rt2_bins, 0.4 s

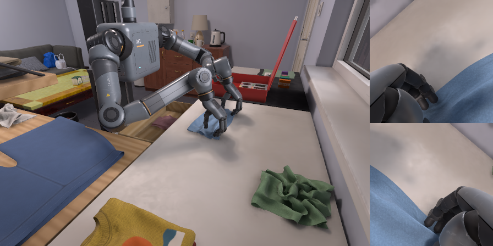R 506 -150 783, -24 3 -97, 97 -10 -24, 35, tips 16 21 124, 26 72 125, 6 73 125, -15 73 121. L 534 59 782, -25 0 -97, -97 3 25, 35, tips 17 -21 124, 26 -72 124, 6 -73 124, -15 -73 121. Base. Camera 670 -877 1199, -32 82 -47, 93 37 0

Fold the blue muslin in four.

0 129 124 155 128 114 156 153 128 126 128 128 129 128 128 129 128 128 129 128 119 136 155 127 115 98 153 128 130 128 128 126 129 128 127 128 128 127 128 128 128 128
